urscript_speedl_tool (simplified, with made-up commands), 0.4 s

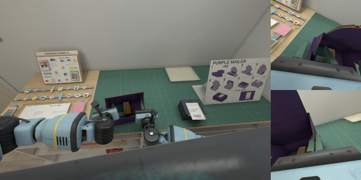R 43 515 373, -14 6 99, 99 7 13, 2. L -156 500 324, -20 53 82, 96 -7 28, 56. Base. Camera 630, 0 74 67, 100 0 0

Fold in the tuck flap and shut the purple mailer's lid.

right: speedl(in_tool([0.000, 0.000, 0.000, 0.00, 0.00, 0.00]), a=5)
right: rq_move(255)
left: speedl(in_tool([0.024, -0.058, -0.138, -0.02, -0.16, 0.21]), a=5)
left: rq_move(126)
set_base([0.000, 0.000, 0.000])
